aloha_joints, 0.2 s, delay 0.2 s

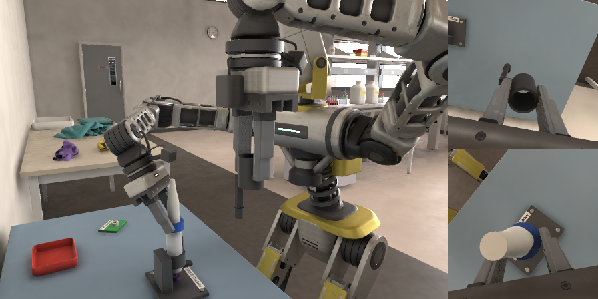R joints 98 24 -101 78 -52 79 -82, 447 -28 913, -33 37 -87, 75 66 0, 41. L joints 136 37 -123 75 -56 98 -159, 485 261 1104, 0 0 -100, 15 99 0, 32. Torso joints 334. Base. Camera 755 552 1208, -60 -77 -20, -79 61 0
[2.378, 0.644, -2.139, 1.303, -0.972, 1.714, -2.773, 0.29, 1.703, 0.416, -1.756, 1.368, -0.908, 1.373, -1.433, 0.38, 0.334, 0.000, 0.000, 0.000]

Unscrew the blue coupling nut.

[2.377, 0.644, -2.139, 1.303, -0.972, 1.714, -2.773, 0.17, 1.678, 0.075, -1.756, 0.945, -0.992, 1.843, -2.281, 0.26, 0.335, 0.000, 0.000, 0.000]
